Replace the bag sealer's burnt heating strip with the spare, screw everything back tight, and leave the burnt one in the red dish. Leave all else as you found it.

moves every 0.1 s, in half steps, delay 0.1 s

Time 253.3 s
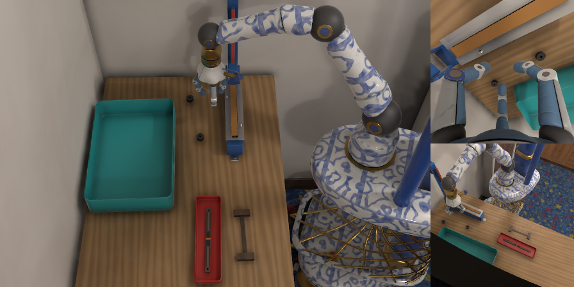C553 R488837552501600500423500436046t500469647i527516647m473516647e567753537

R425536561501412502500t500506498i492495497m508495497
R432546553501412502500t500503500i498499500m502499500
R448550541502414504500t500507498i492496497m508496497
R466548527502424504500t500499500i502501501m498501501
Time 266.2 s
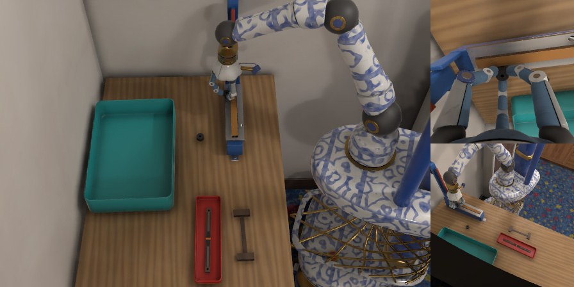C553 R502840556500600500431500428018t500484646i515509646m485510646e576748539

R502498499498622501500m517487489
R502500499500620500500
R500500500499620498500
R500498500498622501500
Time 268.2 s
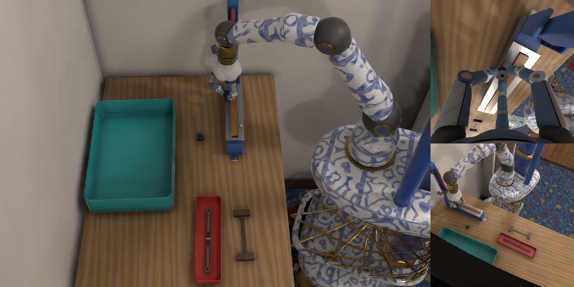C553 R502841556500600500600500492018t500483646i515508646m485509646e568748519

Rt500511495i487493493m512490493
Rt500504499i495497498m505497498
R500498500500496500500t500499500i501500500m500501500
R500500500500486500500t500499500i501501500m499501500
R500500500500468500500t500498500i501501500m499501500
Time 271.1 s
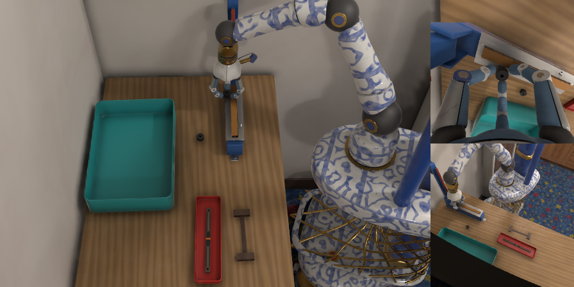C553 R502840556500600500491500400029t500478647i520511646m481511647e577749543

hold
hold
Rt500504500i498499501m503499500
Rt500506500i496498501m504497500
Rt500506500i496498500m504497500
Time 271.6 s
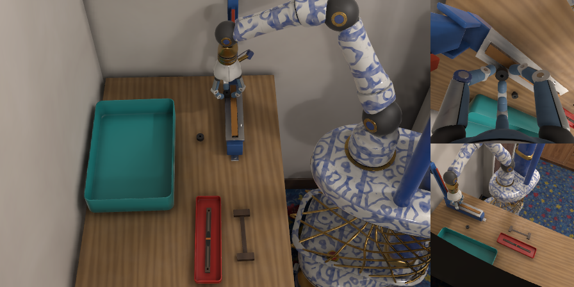C553 R502840556500600500512500401028t500479647i519511646m481511647e577749543

R501500502500502500500i495497500m505497500
R500500500500512500500t500500499i495497499m500500499
R500500500500532500500t500505498i496497498m505497498
R500500500498568501500t500511495i489494494m512492493e498498492
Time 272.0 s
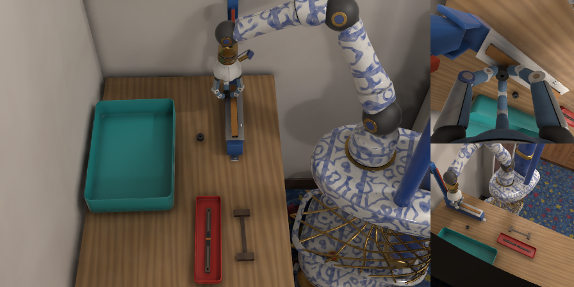C553 R502840556500600500509500400021t500482647i516509648m483510648e577749543

R500500500498600501500t500514494i486493492m515490492
R500500500500616500500i485493492m515489492
R500498500499622498500t500514493i483491490m516487490
R500498500497622499500t500515493i482490489m517486489
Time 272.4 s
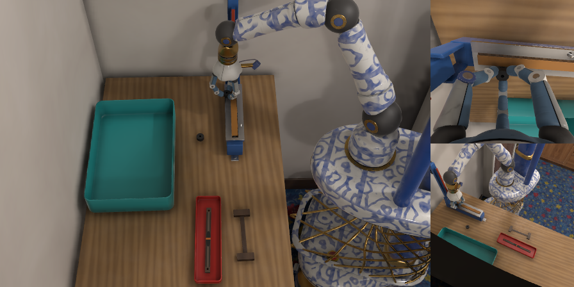C553 R502841556500600500458500409018t500484647i515509647m485511647e576748540

R500498500500620500500t500516492i481490488m518486488
R500498500500620500500
R500498500500620500500m518485488
R500498500498622501500
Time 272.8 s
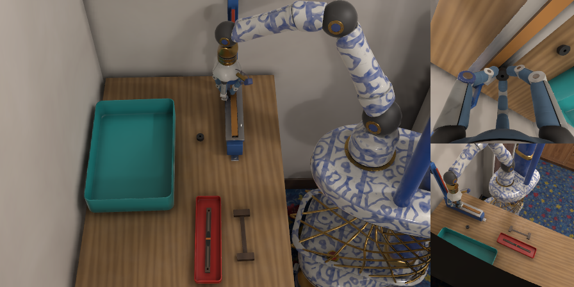C553 R502841556500600500404500474018t500484647i515509646m485510646e575747535

R500498500500622500500
R501498502500622500500
R501498502500622500500
R501498502498620501500
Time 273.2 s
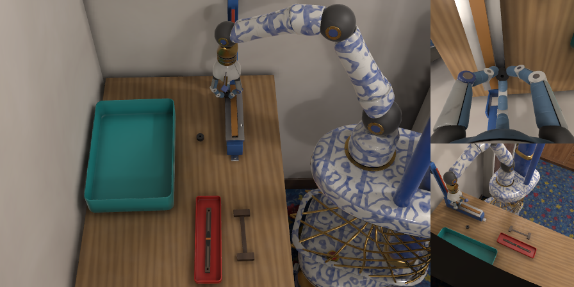C553 R502841556500600500425500566018t500484647i514509646m485510646e573747530

R501498502498622501500m517485489
R503498501500620500500
R503498501500620500500
R502498499500620500500e496500486
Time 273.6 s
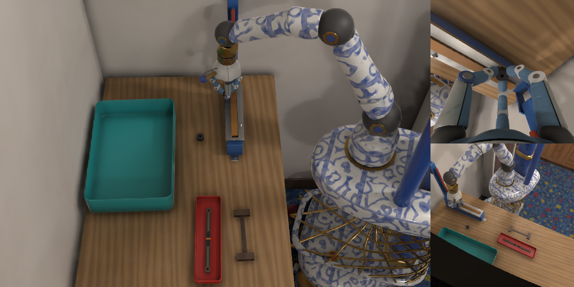C553 R502841556500600500492500600018t500484647i515509646m485510646e571747526

R502498499500622500500
R503498501498622501500
R502498499498622501500
R502498499499620498500m516484489
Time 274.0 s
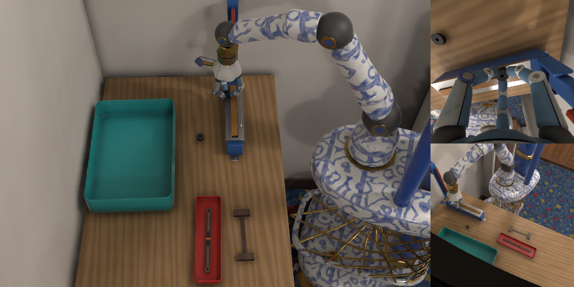C553 R502841556500600500578500562018t500484647i515509646m485510646e570747523

R500498500499614498500
R500498500500572500500
R500498500500528500500
Rt500514493i485491491m515487490
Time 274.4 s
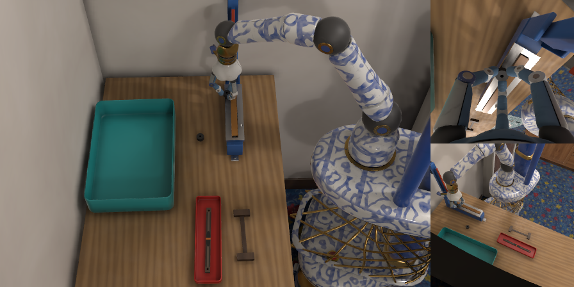C553 R502841557500600500600500494018t500484647i514509646m484509647e568748519

Rt500512495i488493494m512488493
hold
Rm512488492
R501498497
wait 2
Rt500510495i490494494m510491494
R499498498500498500500t500503498i496498498m503497498
R499498498500486500500t500499500i501500500m499500500
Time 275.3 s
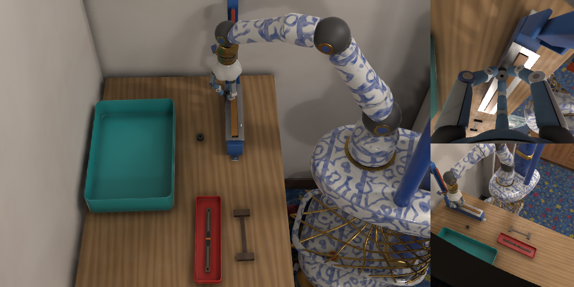C553 R502841556500600500600500492019t500483647i515509646m484509647e568748519

R501498497500468500500t500499500i501501500m499500500
R501498497500432500500t500498500i501501500m498501500
R500498500500400500500t500498500i501501500m498501500
R500498500501384502500t500495500i503501500m497502500
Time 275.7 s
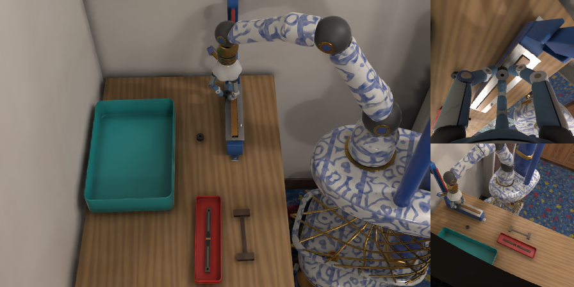C553 R502840556500600500600500508023t500481647i517511647m483509647e569747520

R501500502503380501500t500497500m498501500
R503500501502378499500m499501500
R500500500500378500500t500500499
R500500500500380500500i500499499
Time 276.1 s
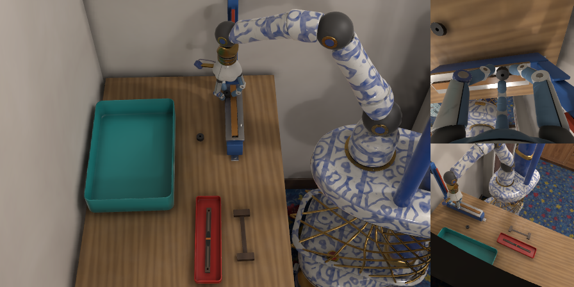C553 R502840556500600500561500579029t500477647i519512647m480511647e570747524

R502500499500380500500
R502500499500378500500
R500498500500380500500
R500500500502380499500
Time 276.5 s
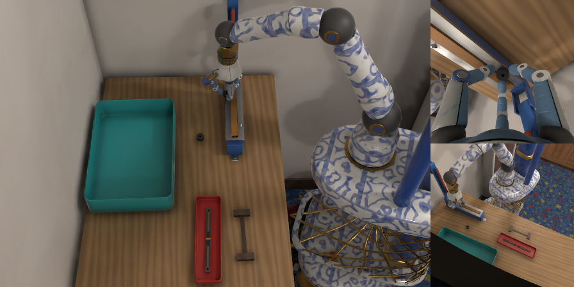C553 R502840556500600500478500598029t500477647i519511646m480511647e572747528

R500500500500378500500e510502526
R500500500500380500500
R500498500500378500500
R499500498500378500500
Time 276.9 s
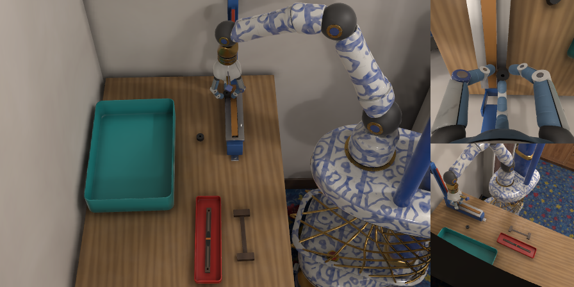C553 R502840556500600500407500537029t500477647i519511646m480511647e574747533

R500500500501378502500
R501500502501380502500
R500500500502380499500
R500500500502378499500
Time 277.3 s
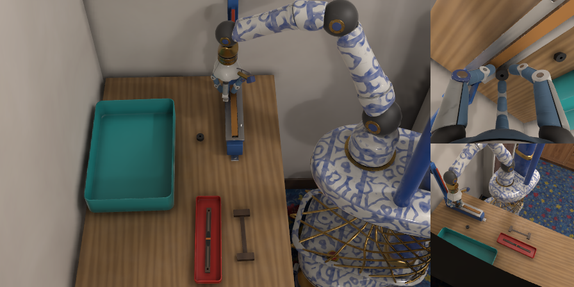C553 R502840556500600500412499452029t500477647i519511646m480511647e576748537

R500500500500380500500
R501498502500380500500
R501500502500388500500
R500500500500426500500
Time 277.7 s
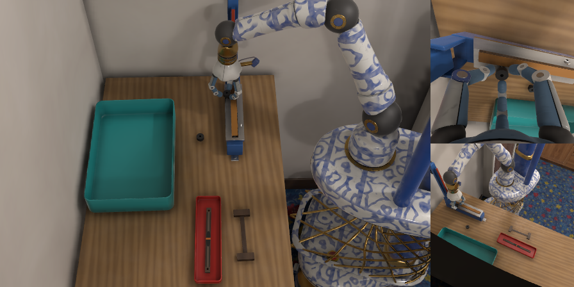C553 R502840556500600500480500402029t500477647i519511646m480511647e577749542

R500500500501472502500
hold
hold
hold
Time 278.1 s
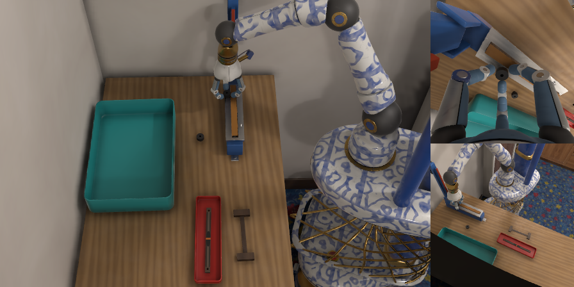C553 R502840556500600500513500401029t500477647i519511646m480511647e577750543

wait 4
Rt500505500i496498500m505497499
hold
R501500502t500505500m505498500
R501500502500502500500i496498500m500501500
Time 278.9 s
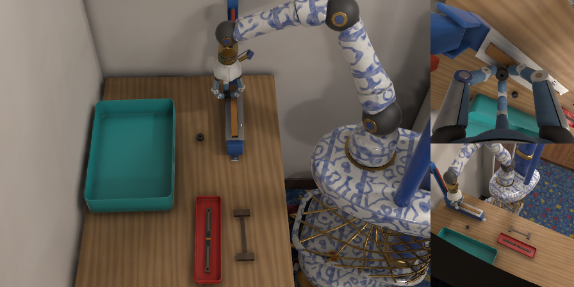C553 R502840556500600500512500401023t500481647i517510646m483509646e578749543

R502500499500512500500t500502499i497499499m503498499
R502500499499532498500t500507496i491494495m511493494
R500500500499568498500t500510495i487493493m515491492e497498493
R500500500500600500500
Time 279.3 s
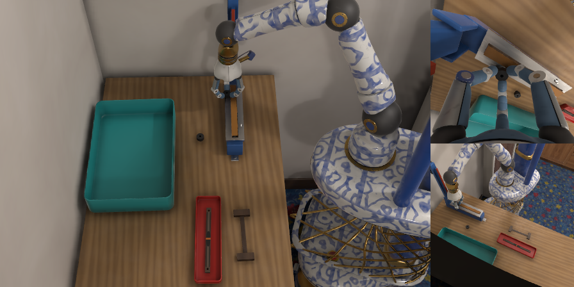C553 R502840556500600500502500400020t500482646i515508646m484510647e577749543

R500498500500616500500t500510496i487495493m514490492
R500498500500620500500t500511495i485494492m516489491
R500498500500620500500t500512494i483493491m517488489
R500498500498622501500t500513494i482493490m518487489
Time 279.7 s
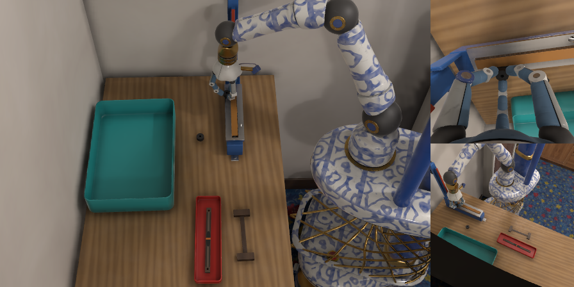C553 R502841556500600500431500428018t500484646i515507646m485510646e576748539

R500498500498622501500
R500498500499622498500
R500498500499622498500
R501500502498622501500
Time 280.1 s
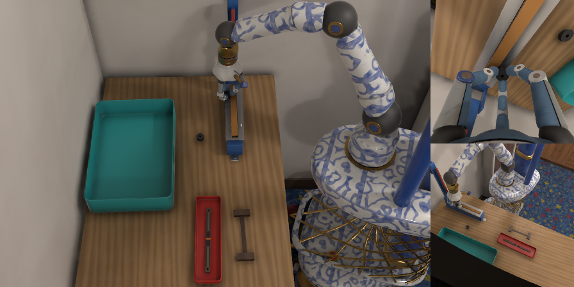C553 R502841556500600500400500506018t500484646i515508646m485510646e574747534

R501498502498622501500
R501498502500622500500
R503500501500620500500
R503498501500620500500i481494490m517486489
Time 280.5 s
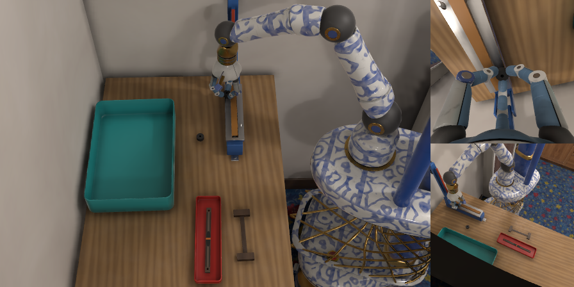C553 R502841556500600500441500581018t500484646i515507646m485510646e572747529

R503498501497622499500
R503500501499622498500
R503500501500620500500
R503498501500620500500e496500486
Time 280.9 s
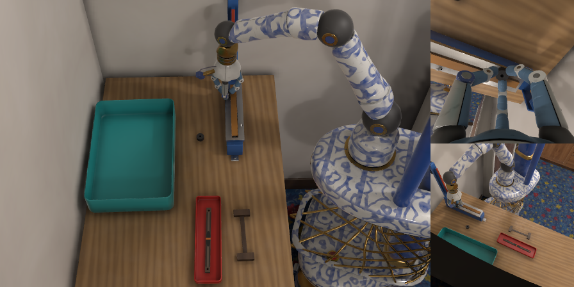C553 R502841556500600500524500597018t500483646i515507646m485509646e570747525

R504498500500622500500
R504500498500620500500i481495490
R502500499498620501500
R502500499497614499500
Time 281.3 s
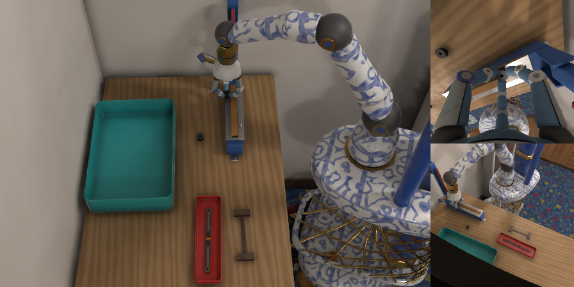C553 R502841557500600500589500545018t500483646i514508646m485508646e569747522

R502498499499574498500
R501498497500528500500
Rt500511495i485496493m516490491
R501500497500500500500t500513493i483495491m517489489
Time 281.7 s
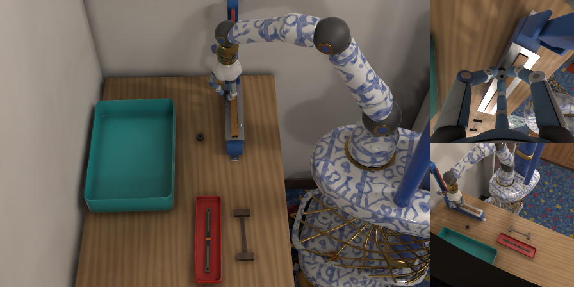C553 R502841557500600500600500492018t500483646i514508645m484508646e568748519

Rm519488488
Rt500510495i487496493m514491492
Rt500503499i495499498m505497498
R501498497500496500500t500499500i501500500m499500500
R499498498500484500500t500499500i501501500m499500500
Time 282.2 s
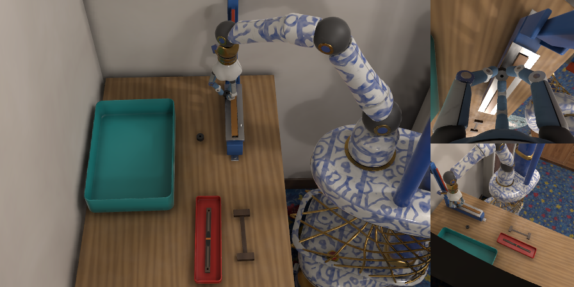C553 R502841557500600500600500491019t500482646i515508646m484509646e568748519

R499500498500466500500t500498500i501501500m498501500
R502500499502432499500t500498500i501501500m498501500
R502500499502400499500t500498500
R500500500500384500500
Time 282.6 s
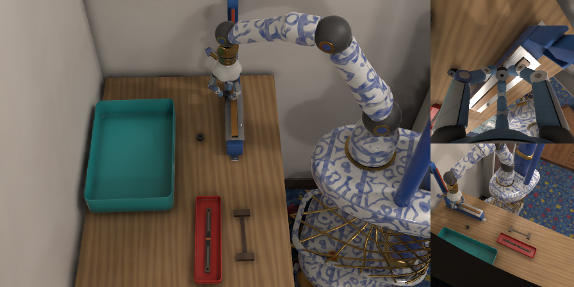C553 R502841556500600500597500526024t500480647i517510646m481510647e569747520

R500500500500378500500
R500498500500378500500
R502498499500378500500i501500500
R500500500500380500500t500499500i501501500m500501500
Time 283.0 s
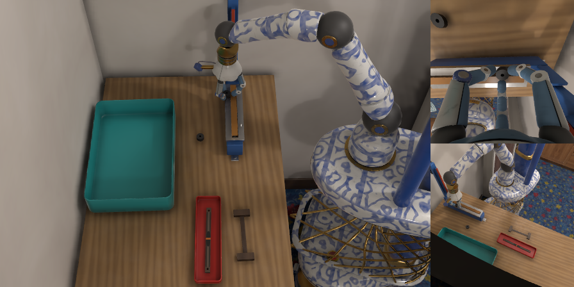C553 R502841556500600500542500591026t500479647i517510646m481510647e570747524

R500500500500380500500
R500500500500378500500
R502500499501378502500i501500500
R502500499501380502500
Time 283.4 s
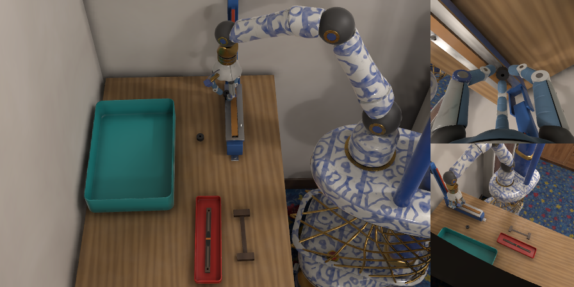C553 R502841556500600500458500591027t500478647i518511646m481511647e572747528

R500500500502378499500i501500500e510502526
R500500500502380499500
R500500500500378500500
R500498500500380500500
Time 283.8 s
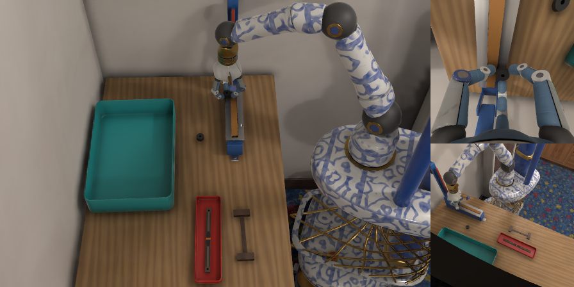C553 R502841556500600500404500527028t500478647i519511646m481511647e574747533

R501498502500378500500
R500500500500380500500
R500500500500380500500
R500500500503380501500
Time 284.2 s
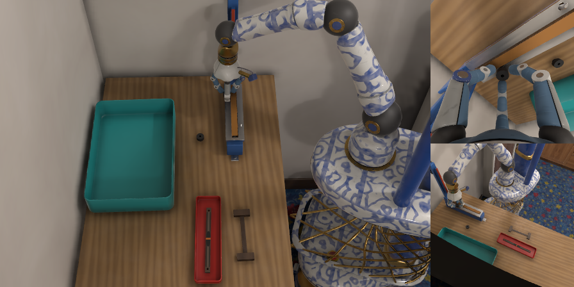C553 R502841556500600500418500443028t500478647i519511646m481511647e575748537

R500500500503378501500
R500500500500380500500
R501500502500388500500
R501500502500426500500
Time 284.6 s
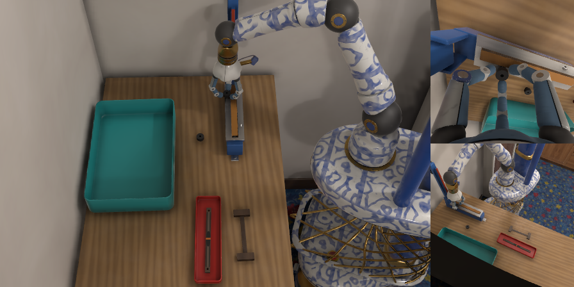C553 R502841556500600500490500401028t500478647i519511646m481511647e577749542

hold
R499500498500496500500
hold
hold
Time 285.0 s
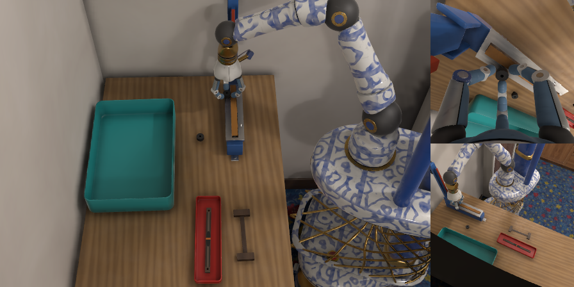C553 R502841556500600500513500401028t500478647i519511646m481511647e577750544

hold
Rt500505500i496498500m505497500
hold
Rt500505500i496498500
R501500502500502500500t500500499i496498500m500500499
R501500502500514500500t500499499i496498500
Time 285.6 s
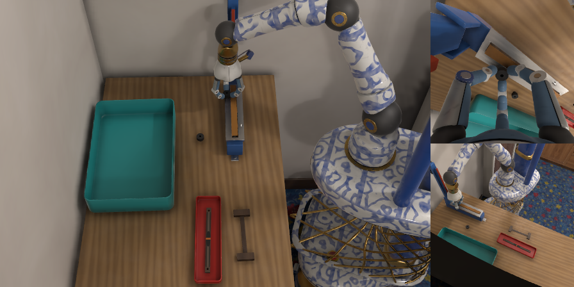C553 R502841556500600500512500401022t500481647i516509646m483510647e577750544

R500500500500532500500t500504499i497498499m506497498
R500500500500566500500t500510497i491494495m513492495
R500500500500600500500t500510496i490494494m513492494
R500500500500618500500t500510496i487494493m514490493
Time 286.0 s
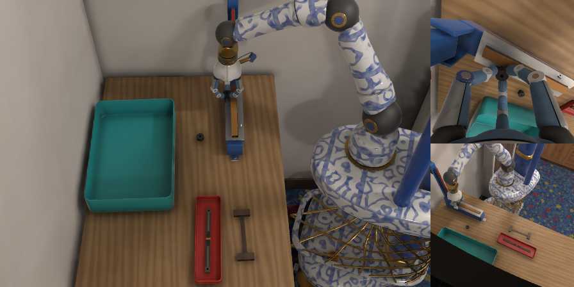C553 R502841556500600500488500401019t500483646i515507647m484511647e577749542

R500500500500620500500t500511495i485494492m515489491
R500498500498620501500t500512495i483494491m516487490
R500498500498622501500t500513493i481493489m518486488
R500498500497622499500t500514493i480493489m519486488
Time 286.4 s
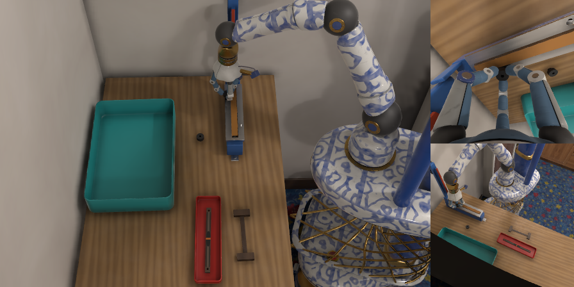C553 R502841556500600500417500444018t500484646i515507646m485511647e575748537

R500498500499620498500e493498485
R500498500500620500500
R501498502500620500500
R501498502498622501500
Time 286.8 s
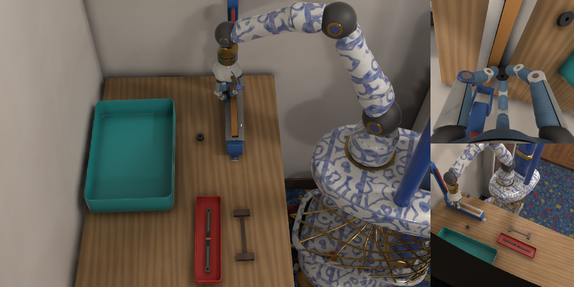C553 R502841556500600500404500528017t500484646i515507646m486511647e574747533

R501498502498622501500
R501498502500620500500i479494489m518485488
R501498502499620498500
R501498502500622500500
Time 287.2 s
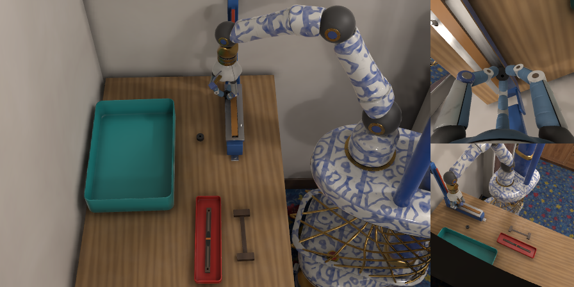C553 R502841556500600500459500591017t500484646i515507646m486511647e572747529

R503498503500622500500
R503498501498620501500
R503498501498620501500i479495489
R503498501500622500500
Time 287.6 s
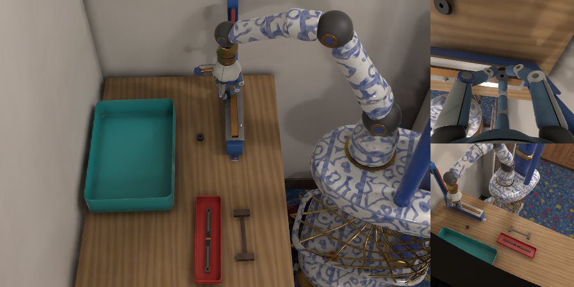C553 R502841556500600500544500590017t500484646i515507646m485510647e570747525

R503498501499622498500
R502498499499622498500
R502498499500612500500
R502498499500572500500
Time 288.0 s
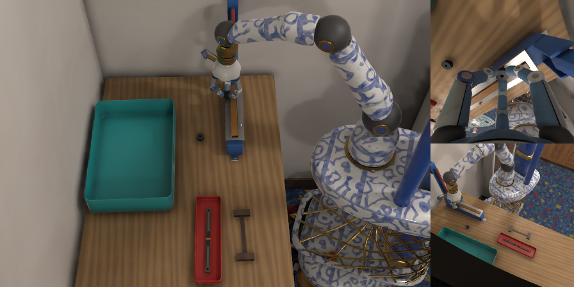C553 R502841557500600500597500524017t500484646i514507646m485510647e568748520

R502498499500530500500t501515493i480496490
hold
Rt501512494i482498492m516487490
Rt501510495i487496493m513490492
